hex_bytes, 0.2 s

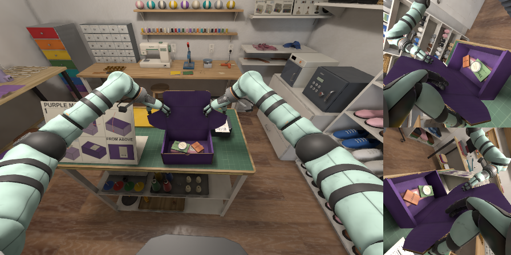R 108 396 500, -2 95 31, -100 0 -9, 67, tips 11 -1 104, 18 78 106, 4 79 105. L -152 395 499, 2 95 32, -100 0 8, 67, tips 11 1 104, 17 -78 105, 4 -79 106. Base. Head 3 41. Camera 601, 0 69 72, 100 0 0

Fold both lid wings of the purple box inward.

84282E7ED89B8349A32F380D7FC7FF8008008008008008008417CE7F377D83364C2D7800800800800800800800800800800800800800800
